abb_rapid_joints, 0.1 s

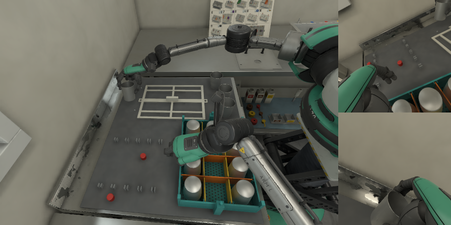R joints 100 32 -89 58 63 -35 47, 807 -190 118, 35 22 -91, 94 -9 34, 52, tips 15 12 124, 24 79 125, 6 79 125, -10 40 59, -21 39 53. L joints 100 56 -78 117 68 -74 71, 534 121 130, -5 -24 -97, -100 -5 6, 80, tips 15 1 125, 24 -94 126, 6 -94 125, -10 -40 65, -22 -39 59. Torso joints 176. Base. Camera 533 398 624, 11 -66 -74, -99 -9 -7
T_ROB_R: MoveAbsJ [100.5,32.5,-88.7,58.1,62.7,-35.4,46.9], vmax, fine, tool0;
T_ROB_R: g_MoveTo 52.5;
T_ROB_R: Set_thumb [15.2,12.0,124.4];
T_ROB_R: Set_index [24.0,79.5,125.3];
T_ROB_R: Set_middle [6.3,79.5,124.9];
T_ROB_R: Set_ring [-9.8,40.1,59.3];
T_ROB_R: Set_little [-21.1,39.5,53.5];
T_ROB_L: MoveAbsJ [100.2,55.9,-78.3,117.2,67.8,-74.5,71.0], vmax, fine, tool0;
T_ROB_L: g_MoveTo 79.9;
T_ROB_L: Set_thumb [14.8,0.8,124.5];
T_ROB_L: Set_index [24.0,-94.2,125.8];
T_ROB_L: Set_middle [6.1,-93.9,125.1];
T_ROB_L: Set_ring [-9.9,-39.8,65.3];
T_ROB_L: Set_little [-21.6,-39.2,59.3];
Set_torso [176.4];
Set_base [0.0,0.0,0.0];

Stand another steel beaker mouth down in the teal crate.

T_ROB_R: MoveAbsJ [98.9,38.9,-83.6,69.5,67.7,-36.0,55.9], vmax, fine, tool0;
T_ROB_R: g_MoveTo 37.9;
T_ROB_R: Set_thumb [16.3,35.2,120.5];
T_ROB_R: Set_index [22.9,68.8,124.2];
T_ROB_R: Set_middle [6.3,68.9,122.9];
T_ROB_R: Set_ring [-9.9,41.0,58.0];
T_ROB_R: Set_little [-20.7,39.7,52.6];
T_ROB_L: MoveAbsJ [98.6,56.7,-75.1,110.7,78.0,-66.4,72.5], vmax, fine, tool0;
T_ROB_L: g_MoveTo 80.2;
T_ROB_L: Set_thumb [14.9,1.6,124.5];
T_ROB_L: Set_index [23.9,-94.4,125.8];
T_ROB_L: Set_middle [6.0,-94.3,125.9];
T_ROB_L: Set_ring [-10.0,-39.6,65.4];
T_ROB_L: Set_little [-21.4,-39.1,59.5];
Set_base [0.1,0.0,0.0];
